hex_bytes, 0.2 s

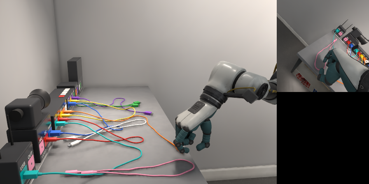R 143 313 532, 0 100 -1, -94 0 -34, 11, tips 17 28 107, 17 66 108, 6 43 75, -10 40 66, -21 39 60. Base. Camera 1132, 0 26 96, 100 0 0

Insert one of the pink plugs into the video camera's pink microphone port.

73A8807447DF885A44E18800800800800800800800800800800800800800800800800800800
